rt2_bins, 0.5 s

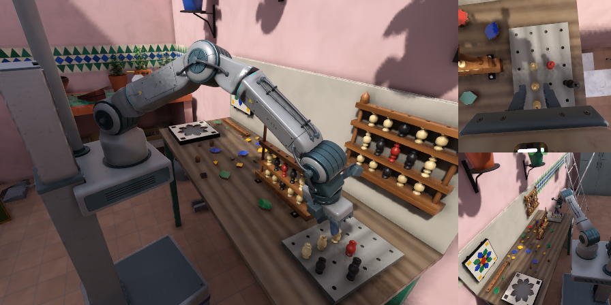R 354 -624 112, 33 -7 -94, -21 -98 -1, 35. Base. Camera -128 -800 564, 56 68 -48, 77 -64 1

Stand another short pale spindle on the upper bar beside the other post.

0 128 128 87 127 128 128 173 128 128 128
